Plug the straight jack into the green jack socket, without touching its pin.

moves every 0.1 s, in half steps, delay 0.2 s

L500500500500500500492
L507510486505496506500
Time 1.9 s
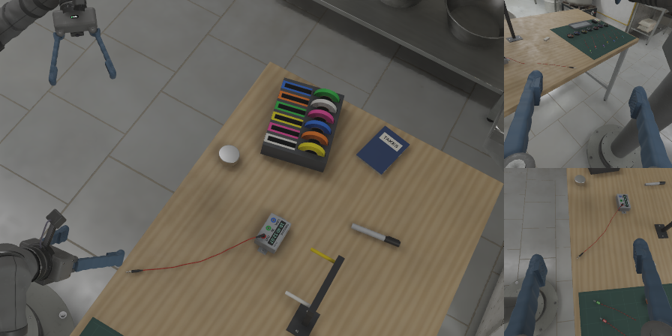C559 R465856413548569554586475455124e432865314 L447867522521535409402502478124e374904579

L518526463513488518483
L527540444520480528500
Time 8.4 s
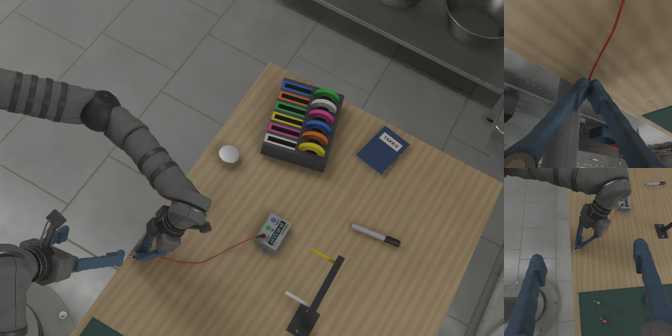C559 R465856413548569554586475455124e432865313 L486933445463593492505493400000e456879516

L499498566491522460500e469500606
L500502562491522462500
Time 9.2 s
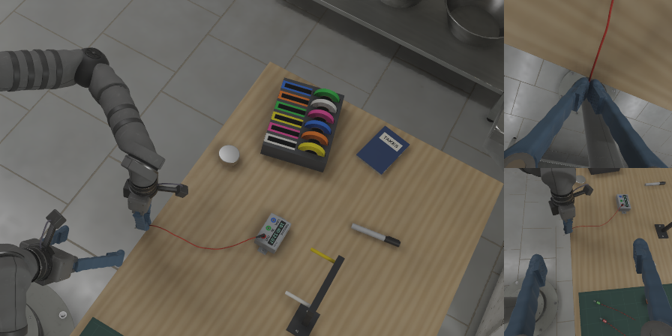C559 R466856413548569554586475455124e432865313 L486934465506599486474488404000e443883549

L503526540493522461500
L502536528492520464500
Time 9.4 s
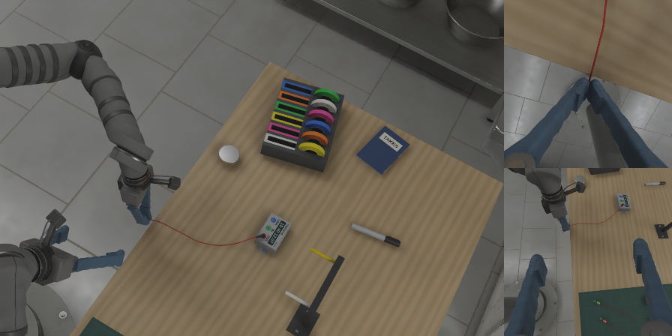C559 R465856413548569554586475455124e432865313 L487935469517597483467489406000e437885556

L502544514492518468500
L500542504495514474500
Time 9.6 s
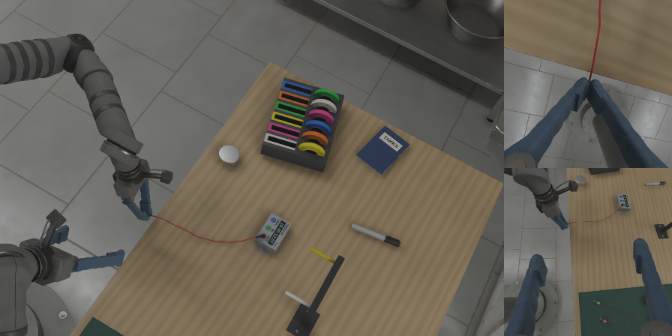C559 R465856413548569554586475455124e432865313 L487938472526594480460492409000e432888561

L500532500495510480536
L500520500497506488500
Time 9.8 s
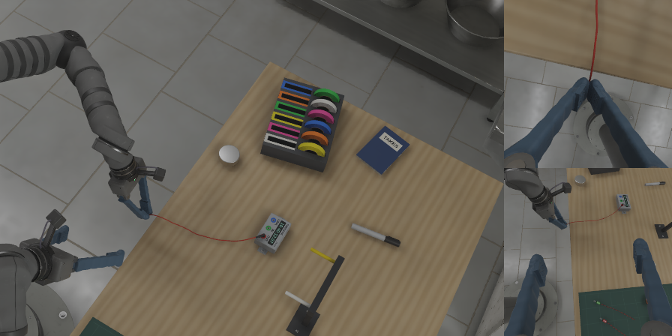C559 R465856413548569554586475455124e432865313 L487942473534591476454493411000e427891564

hold
hold
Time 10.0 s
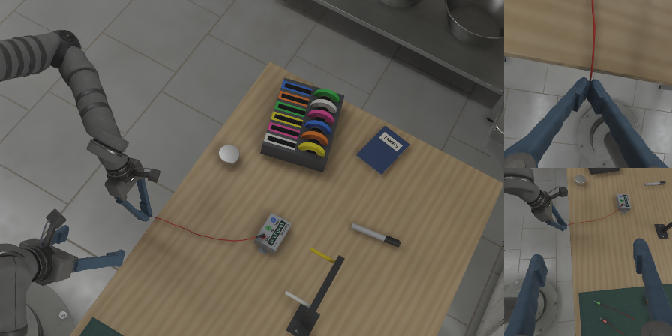C559 R465856413548569554586475455124e432865313 L487944473538589474452495413000e424892565

hold
hold
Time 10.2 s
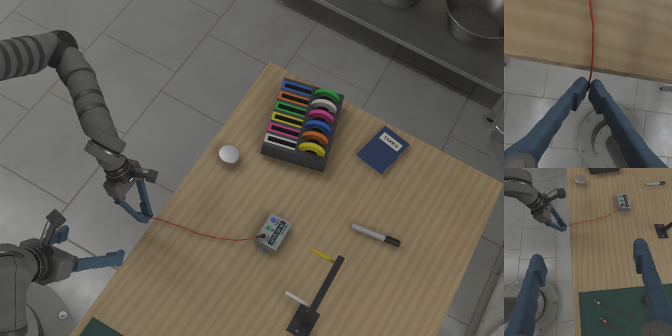C559 R466856413548569554586475455124e432865313 L487945473539588473451495413026e424893565

hold
hold
